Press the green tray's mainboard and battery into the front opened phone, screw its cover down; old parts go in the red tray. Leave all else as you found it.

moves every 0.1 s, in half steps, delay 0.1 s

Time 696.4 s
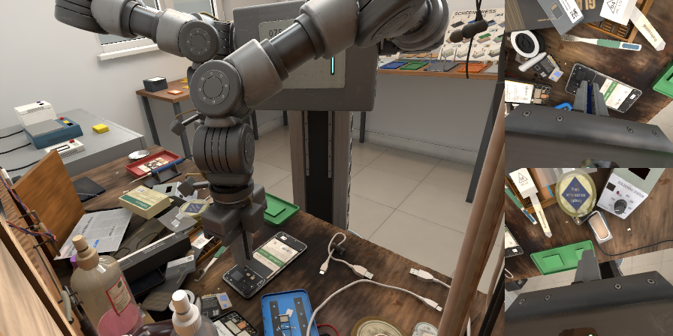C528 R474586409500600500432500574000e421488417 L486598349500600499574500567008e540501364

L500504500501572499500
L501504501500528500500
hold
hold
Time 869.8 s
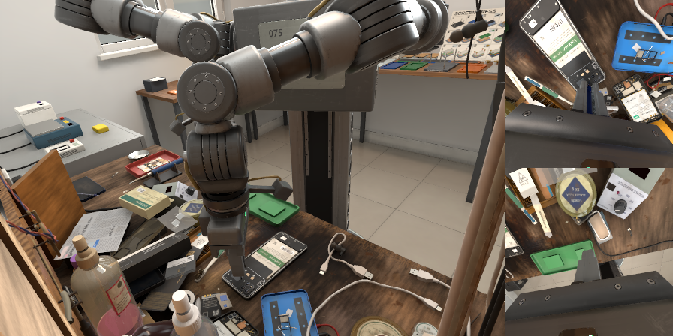C528 R474586409500600500432500574000e421488417 L484597343500600500513500401008e540510362

L506500500500382500500e506496497
L504498498500390500500e501504499
L503498500500428500500
hold
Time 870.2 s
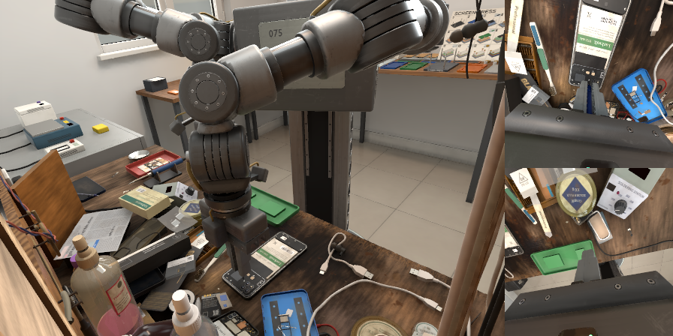C528 R474586409500600500432500574000e421488417 L485597343500600500573500432008e540510362

hold
L501500499500500500500
hold
L500500500
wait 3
L500502500
L500506500
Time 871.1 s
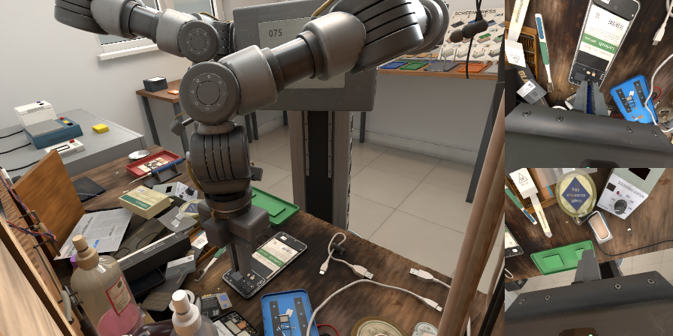C528 R474586409500600500432500574000e421488417 L485597343500600500576500435008e541510362

L501508501
L501506501
hold
L500504500
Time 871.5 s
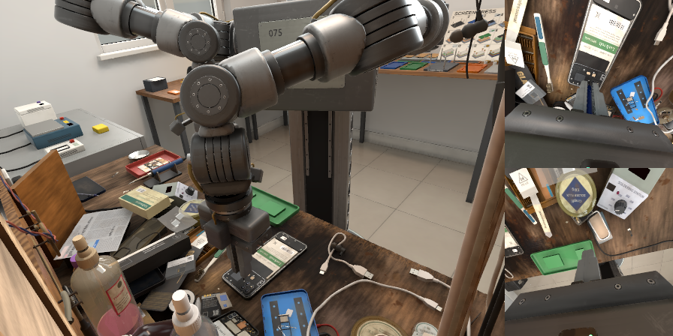C528 R474586409500600500432500574000e421488417 L485598343500600499576500435008e541511361

hold
hold
hold
hold
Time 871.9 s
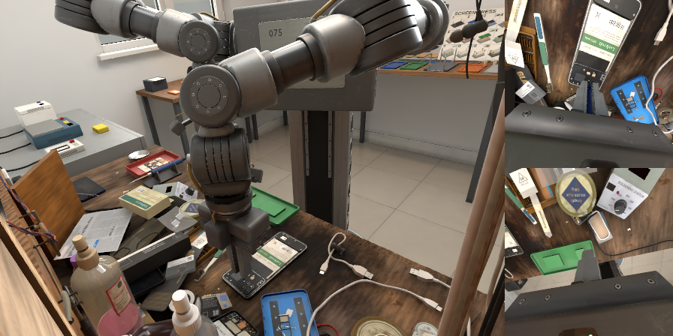C528 R474586409500600500432500574000e421488417 L485598343500600500576500435008e540511362

hold
hold
L500504500500506500500
L501504501500516500500
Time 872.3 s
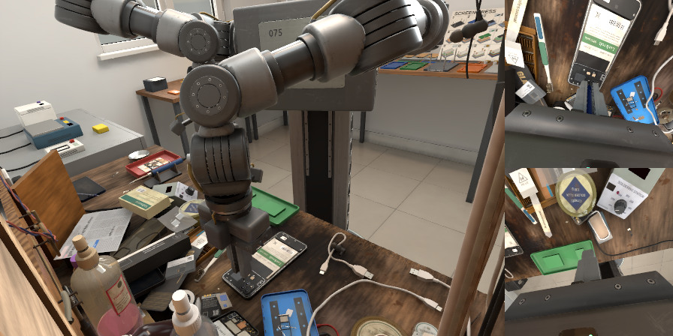C528 R474586409500600500432500574000e421488417 L485598343500600500576500435008e540511362

L501506501500522500500
L500506500500528500500
L500506500501558499500
L500506500501590499500e497478506
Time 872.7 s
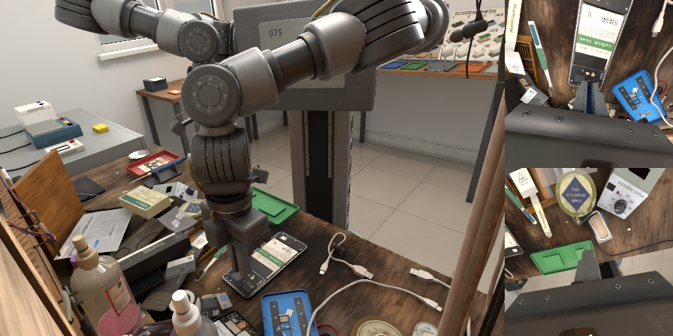C528 R474586409500600500432500574000e421488417 L485598343500600499566500425008e541510361

L500506500500608500500
L500506500500612500500
L500506500500612500500
L500506500500612500500e496490504
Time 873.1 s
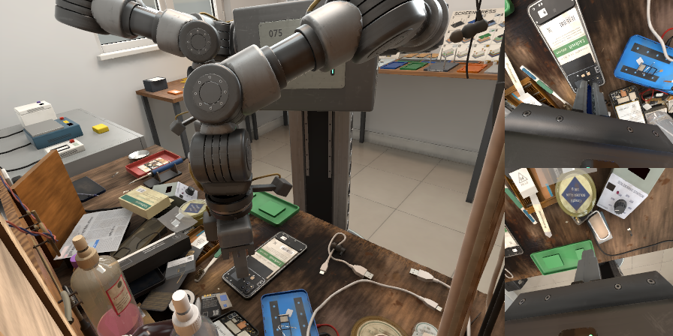C528 R474586409500600500432500574000e421488417 L485598343500600500503500400008e540506363

L501506501500614500500e500498500
L501506501500614500500e501502499
L500506500500612500500e501504499
L500506500500610500500e496504502
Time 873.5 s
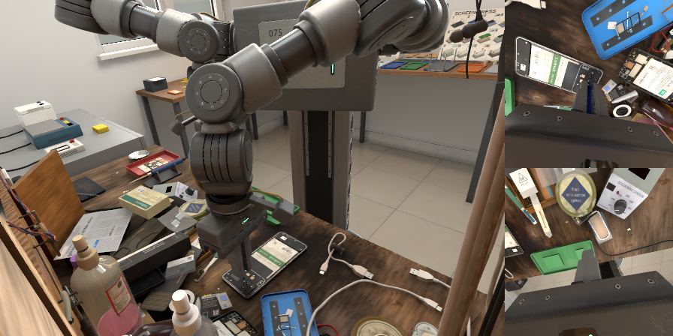C528 R474586409500600500432500574000e421488417 L485598343499600500431499428008e540504363

L500506500500612500500e496504502
L500504500500606500500e500502500
L501504501500568500500
L501504501500528500500
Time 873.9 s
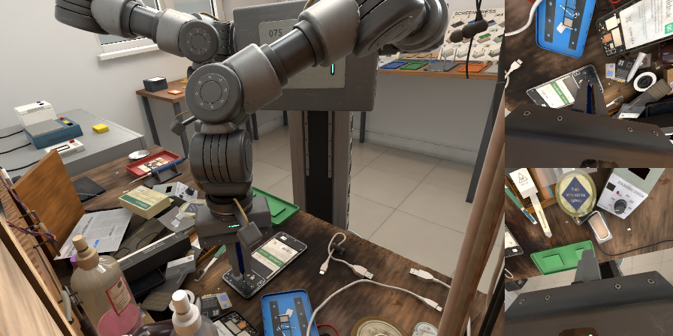C528 R474586409500600500432500574000e421488417 L485598343500600500400500497008e540504364

hold
hold
hold
L500506500501546499500e496506502
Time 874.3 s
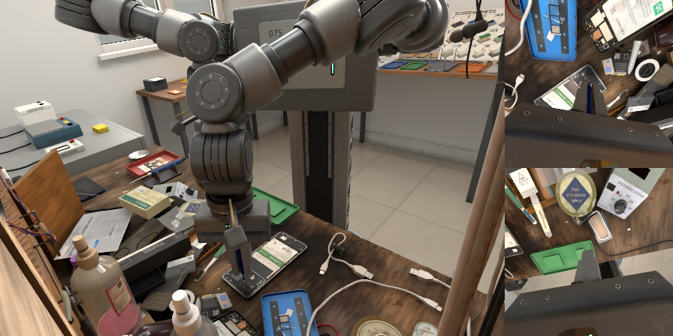C528 R474586409500600500432500574000e421488417 L485598343499600500400499509008e540503363

L500506500501592499500e496506502
L500506500500616500500e497506500
L501506501500620500500e501504499
L501506501500620500500e501504499
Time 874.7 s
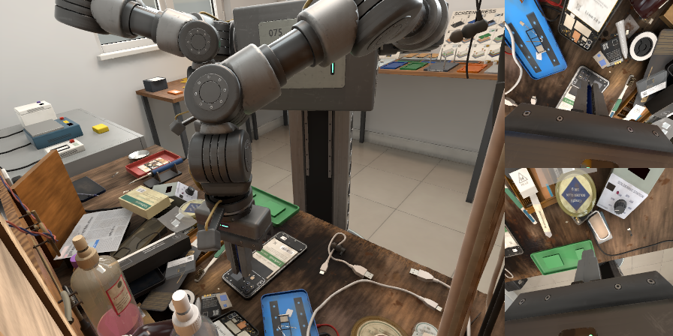C528 R474586409500600500432500574000e421488417 L485598343500600500418500557008e539504364

L500506500500620500500e501504499
L500506500501618499500e500504500
L500506500501620499500e500504500
L501506501500620500500e501502499
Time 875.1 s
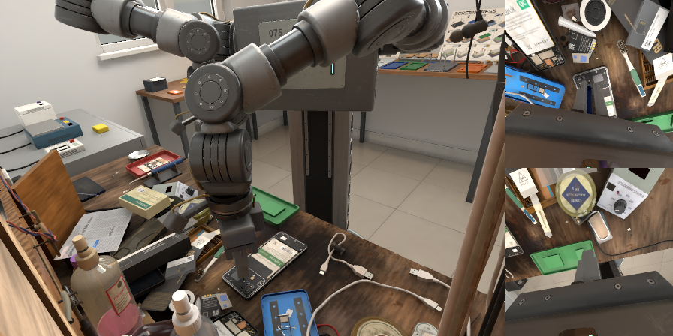C528 R474586409500600500432500574000e421488417 L485598343500600500488500599008e539504364

L501504501500620500500e497504500
L500506500501620499500e500504500
L500506500501610499500
L500504500500572500500
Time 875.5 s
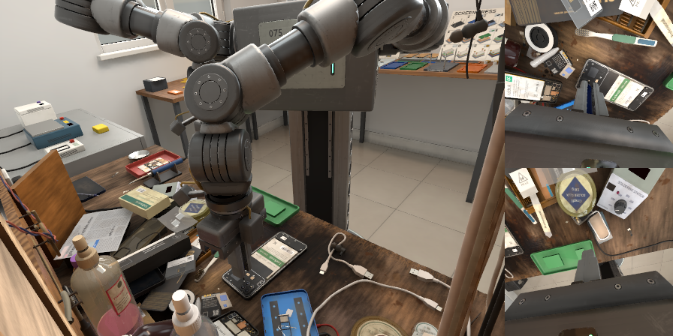C528 R474586409500600500432500574000e421488417 L485598343500600500566500575008e539504364

L501506501500530500500
hold
hold
hold
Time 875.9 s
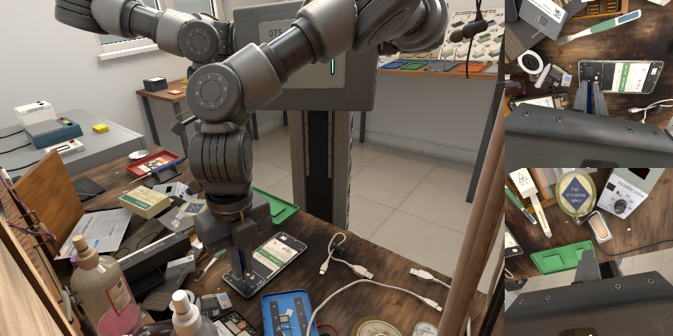C528 R474586409500600500432500574000e421488417 L485598343500600499587500550008e539502364

hold
hold
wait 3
L500502500
L501498501501492499500
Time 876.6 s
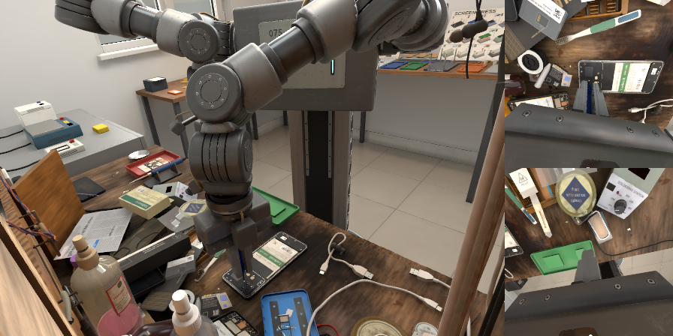C528 R474586409500600500432500574000e421488417 L485598343500600499587500550008e539502364

L501498501501454499500
L500498500500410500500
L500498500499386501500
L500500500500382500500
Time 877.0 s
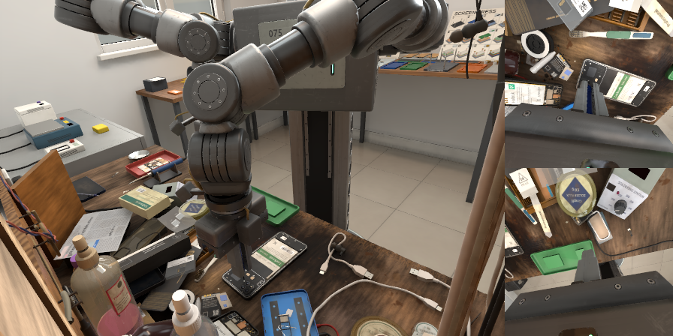C528 R474586409500600500432500574000e421488417 L485598343500600500559500581008e539504364

L500500500500382500500
L500500500500382500500
L500498500500382500500e503508497
L500500500500384500500e500500500
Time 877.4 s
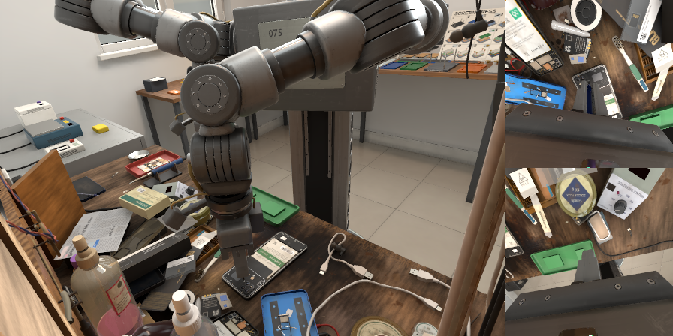C528 R474586409500600500432500574000e421488417 L485598343500600500478500598008e541510362

L500500500500382500500e500500500
L500500500500382500500e500502500
L500500500500382500500e500500500
L500498500500382500500e500500500
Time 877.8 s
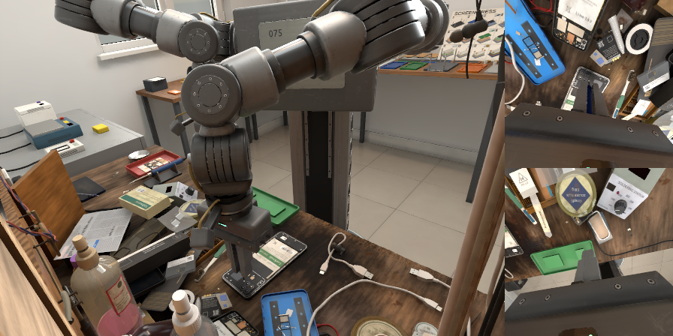C528 R474586409500600500432500574000e421488417 L485598343500600500413500549008e541510361

L501498501500382500500e501502499
L501500501500380500500e500500500
L500500500500382500500e499496501
L500500500500382500500e500500500
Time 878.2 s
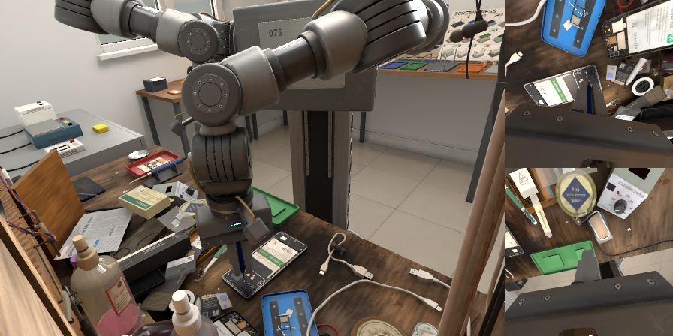C528 R474586409500600500432500574000e421488417 L485598343500600500409500458008e541510361

L499500501500382500500e500500500
L500500500500382500500e500500500
L500500500500380500500e500500500
L500498500500380500500e500502500
